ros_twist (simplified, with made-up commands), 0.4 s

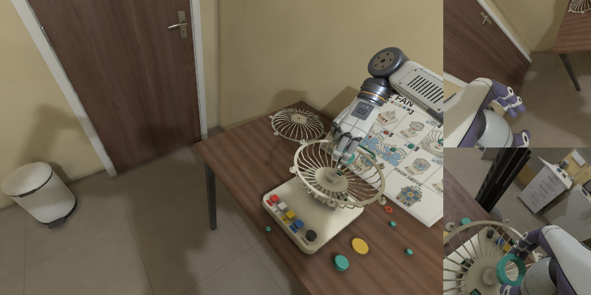R 590 -237 226, 0 1 -100, -83 56 1, 44, tips 16 16 125, 24 75 125, 6 75 125, -10 43 56, -22 41 51. L 280 450 426, 0 -1 -100, -100 0 0, 26, tips 15 -26 124, 24 -67 126, 6 -67 125, -10 -40 66, -22 -39 59. Base. Head 10 44. Camera 131 14 637, 71 13 -69, 17 -98 0

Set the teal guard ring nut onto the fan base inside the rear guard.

right_twist: {linear: {x: -0.001, y: 0.002, z: -0.132}, angular: {x: 0.01, y: 0.01, z: 0.03}}
right_gripper: {position: 0.029}
right_thumb: {thumb_x: 0.000, thumb_y: 0.000, thumb_z: 0.000}
right_index: {index_x: 0.000, index_y: 0.000, index_z: 0.000}
right_middle: {middle_x: 0.000, middle_y: 0.000, middle_z: 0.000}
right_ring: {ring_x: 0.000, ring_y: 0.000, ring_z: 0.000}
right_little: {little_x: 0.000, little_y: 0.000, little_z: 0.000}
left_twist: {linear: {x: 0.000, y: 0.000, z: 0.000}, angular: {x: 0.00, y: 0.00, z: 0.00}}
left_gripper: {position: 0.027}
left_thumb: {thumb_x: 0.000, thumb_y: 0.000, thumb_z: 0.000}
left_index: {index_x: 0.000, index_y: 0.000, index_z: 0.000}
left_middle: {middle_x: 0.000, middle_y: 0.000, middle_z: 0.000}
left_ring: {ring_x: 0.000, ring_y: 0.000, ring_z: 0.000}
left_little: {little_x: 0.000, little_y: 0.000, little_z: 0.000}
cmd_vel: {linear: {x: 0.000, y: 0.000}, angular: {z: 0.000}}
head: {pan: 0.00, tilt: 0.00}
